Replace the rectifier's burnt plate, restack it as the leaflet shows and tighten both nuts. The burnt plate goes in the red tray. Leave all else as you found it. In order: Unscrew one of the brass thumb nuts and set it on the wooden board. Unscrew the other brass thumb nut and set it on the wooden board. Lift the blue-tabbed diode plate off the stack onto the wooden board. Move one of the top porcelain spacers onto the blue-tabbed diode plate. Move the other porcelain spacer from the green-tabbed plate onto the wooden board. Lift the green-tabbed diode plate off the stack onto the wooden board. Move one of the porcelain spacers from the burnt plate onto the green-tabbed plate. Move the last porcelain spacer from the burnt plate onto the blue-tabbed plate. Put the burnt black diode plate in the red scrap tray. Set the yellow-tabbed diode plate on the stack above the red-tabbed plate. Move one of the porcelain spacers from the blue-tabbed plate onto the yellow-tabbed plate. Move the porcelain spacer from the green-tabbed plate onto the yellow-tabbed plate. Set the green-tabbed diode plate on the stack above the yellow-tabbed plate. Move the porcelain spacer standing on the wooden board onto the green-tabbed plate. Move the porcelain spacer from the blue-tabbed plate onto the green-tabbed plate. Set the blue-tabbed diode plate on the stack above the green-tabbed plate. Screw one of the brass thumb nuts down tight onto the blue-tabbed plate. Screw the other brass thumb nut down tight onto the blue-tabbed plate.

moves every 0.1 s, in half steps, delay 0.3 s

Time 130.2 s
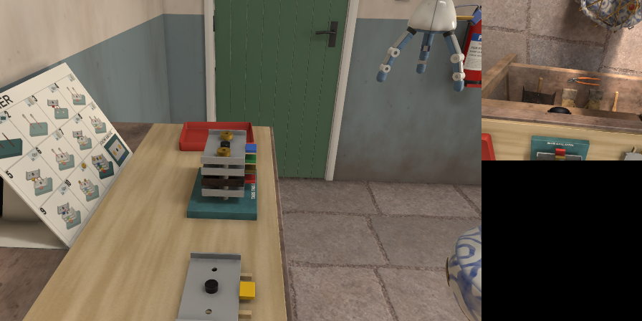C527 R594548445500600500458500409142t500418647i571541647m429541647e638479377

hold
B502498502
B508491508
B515482517
B523474525
B530468532
B536461539
B540457543
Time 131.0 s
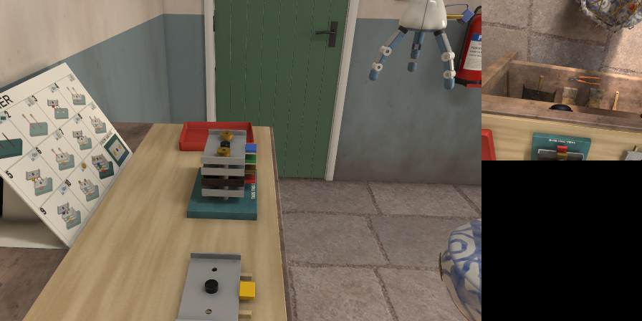C527 R588548451500600500462500408142t500418647i571541647m429541647e635479385

B543453547
B545452548
B546452549
B543454546
B541456544
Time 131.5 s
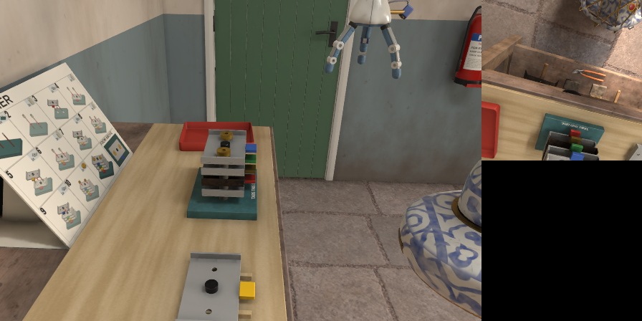C527 R563548469500600500477500403142t500418647i571541647m429541647e621479412

B536461539
B530467533
B524473526
B516481518
B509490510
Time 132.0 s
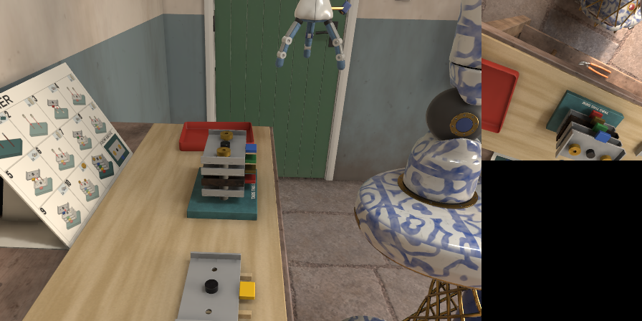C527 R537548483500600500493500400142t500418647i571541647m429541647e603479435

hold
hold
hold
hold
hold
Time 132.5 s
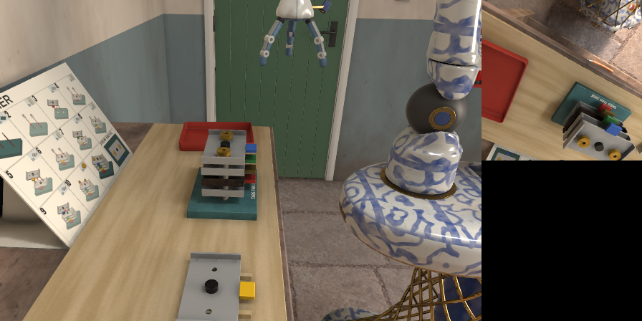C527 R532548485500600500496500400142t500418647i571541647m429541647e599479440

hold
R494504491500520500500t500503500i498499500m502499500
R485510480500546500500t500508500i493496500m507496500
R476518464500574500500t500512500i490494500m510494500
R470524455500596500500t500510500i491495500m509495500
R468528451500606500500t500508500i491495500m509495500
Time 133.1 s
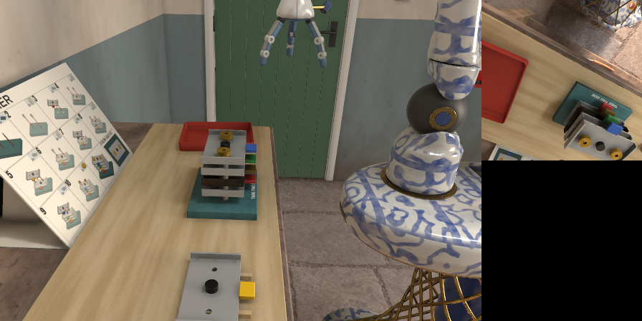C527 R531548484500600500486500401142t500420647i569540647m431540647e598479440

R466528450499608502500t500506500i491495500m509495500
R466526450499610502500t500505500i491495500m509495500
R467524453499608502500t500506500i491495500m509495500
R466526450500608500500t500507500i491495500m509495500
R466526450500608500500t500507500i491494500m509494500
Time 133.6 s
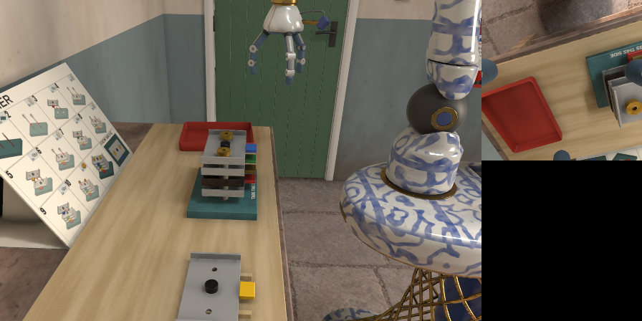C527 R522555472500600500413500451111t500435647i554531647m446531647e595479439

R466526450499610502500t500508500i491494500m509494500
R467528453499610502500t500508500i490494500m510494500
R468526451499608502500t500508500i490494500m510494500
R466526450499610502500t500508500i489494500m511494500
R466526450499610502500t500510500i495497500m505497500
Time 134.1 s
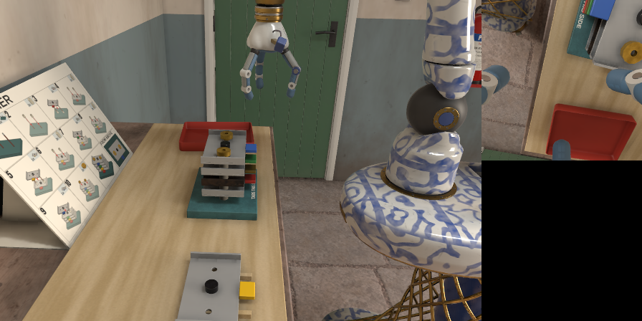C527 R513562459501600500413500549083t500446647i541523647m459523647e588480438

R465526452499608502500t500512499i495497499m505498499
R468526451499608502500t500512499
R468526451499610502500t500510497i483491494m517491494
R466526450499610502500t500501500i499500500m501499500
R466526450500610500500t500504499i496498499m504498499
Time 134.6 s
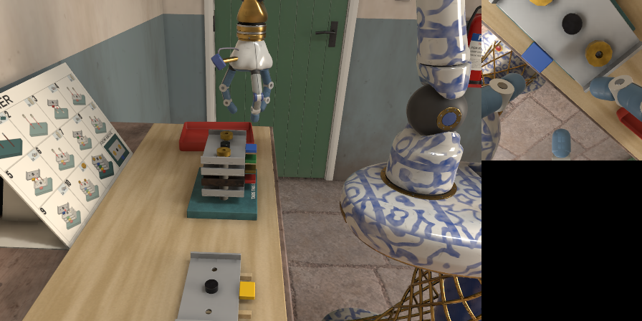C527 R504570445501600500496500600056t500461647i530517647m470517647e579482436

R466528450500610500500t500500502i507504503m493504503
R467526453499606502500
R474520463499586502500t500499501i504502501m496502501
R484512474499560502500
R492506487500532500500
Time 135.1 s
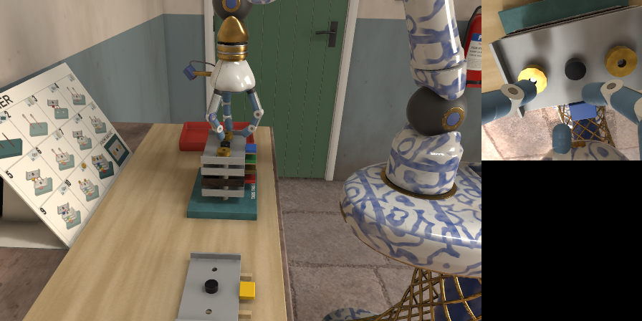C527 R495577432501600500583499556045t500468646i526515646m474515646e569485430

hold
hold
hold
R500500500
hold
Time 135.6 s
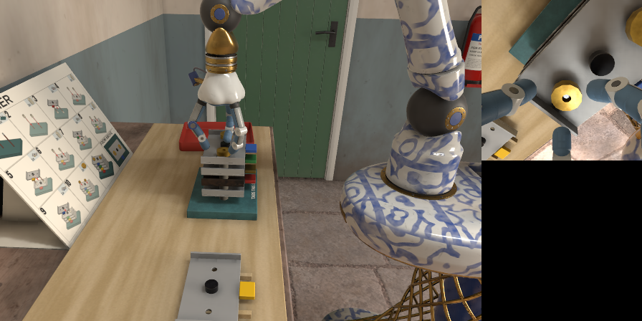C527 R491580427501600500598500521049t500467647i528516646m472516646e567487427

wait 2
R505510503t500506500i495497500m505497500
R507518507500502500500t500511500i491495500m509495500
R505512506t500512500i490494500m510494500
Rt500512500i490494500m510494500
Rt500503499i496498499m504498499
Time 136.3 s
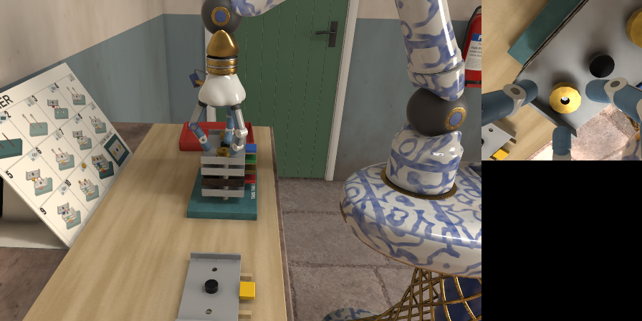C527 R492582428500600500598500521040t500472647i524514647m475514647e567487428

R500500500t500505498i494496497m506496497
Rt500505497
Rt500507498i494497498m507495497
Ri496498499m506496498
hold
Rt500504499i495497498m506497498
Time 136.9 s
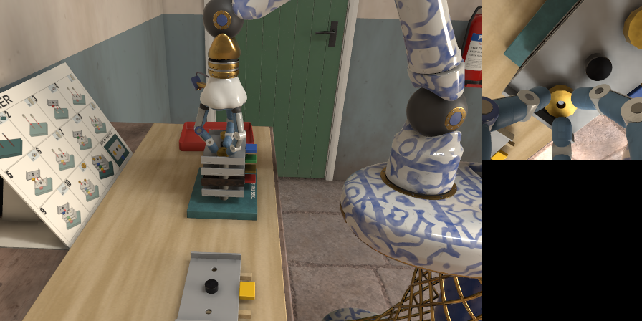C527 R492582428500600500598500521021t500481646i515509645m484510645e567487428

R499504502500492500500i494497497m507496497
R499504502500450500500t500504498i493496496m508496496
R500504500502406501500t500505498i492495496m509495496
R500504500502384501500t500505497i491494495m510495495
R500504500500378500500t500506497i490494495m511494495
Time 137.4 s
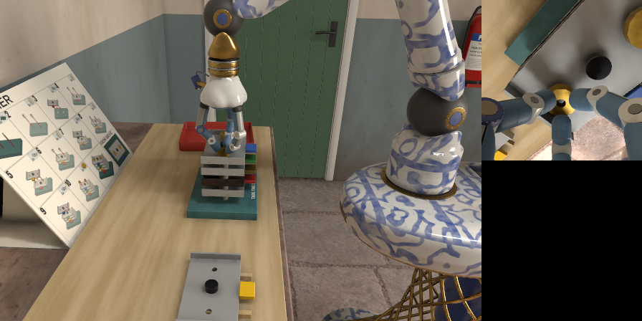C527 R492582428500600500596500527016t500486645i513508645m485508645e567486428

R500504500501376498500t500507497i489493494m512494494
R500504500500376500500t500508496i488493493m514493493
R500504500500380500500
R500504500500378500500t500510495i486492492m515492492
R501504498501378498500t500511495i485491491m516492491
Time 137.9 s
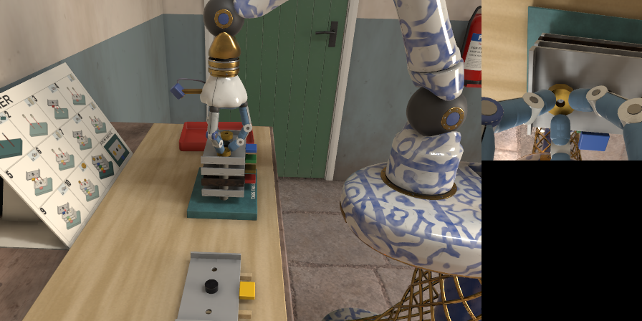C527 R492582428500600500522500598015t500485645i513508645m485507645e567486432

R501504498500378500500t500512494i484491490m517491490
R502504501500380500500i483490489m518490489
R502504501500380500500t500513493i482489488m519490488
R502504501501378498500t500514493i481489488m520489488
R502504501501378498500
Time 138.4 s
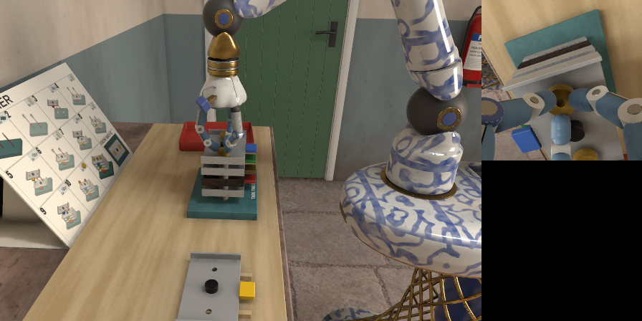C527 R492582428500600500422500562015t500486645i514508645m485508645e567486435

R502504501500380500500
R502504501500380500500
R501504503500378500500
R501504503501378498500
R501504503503378499500
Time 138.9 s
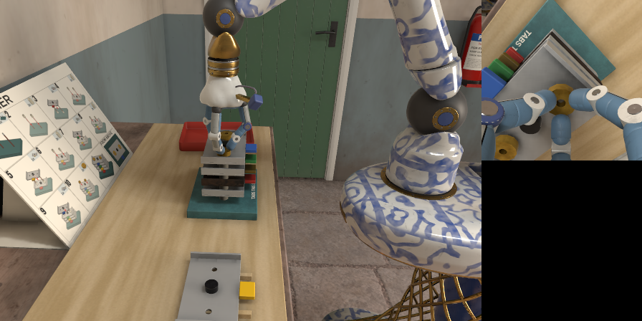C527 R492582428500600500410500457015t500486645i514508645m485508645e566486439

R501506503500378500500
R501506503500378500500
R499506502500380500500
R499506502502380501500
R499506502502378501500
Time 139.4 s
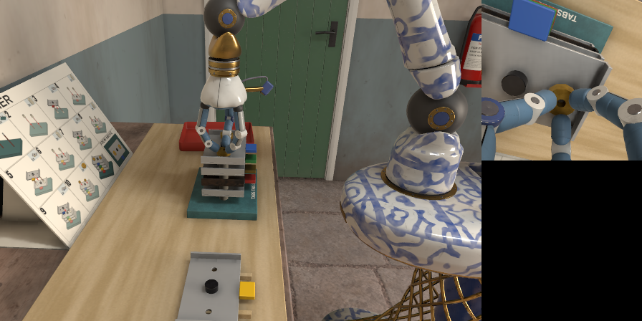C527 R492581428500600500500500400015t500486645i513508645m485508645e566487443

R499506502501376498500
R499506502501386498500
R499506502500428500500
R499506502500472500500
hold
